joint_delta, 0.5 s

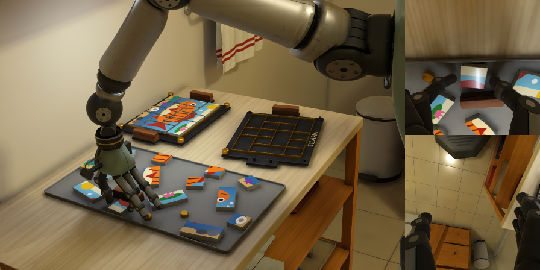R joints 129 0 -110 107 -59 32 109, 404 72 1057, 0 0 -100, 0 100 0, 126, tips 0 -75 145, 23 74 147, 0 74 147, -23 74 147. L joints 35 127 -101 97 -30 25 -43, 33 723 879, -1 -3 -100, 40 92 -3, 50, tips 0 35 145, 23 -101 130, 0 -32 146, -23 -101 130. Torso joints 736. Base. Camera -1057 202 1632, 86 25 -45, 25 -97 -6

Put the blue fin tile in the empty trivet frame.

R500499500499500500500500 L505489490493507495502501t500499500i500498500m500499501r500499499 B500500500
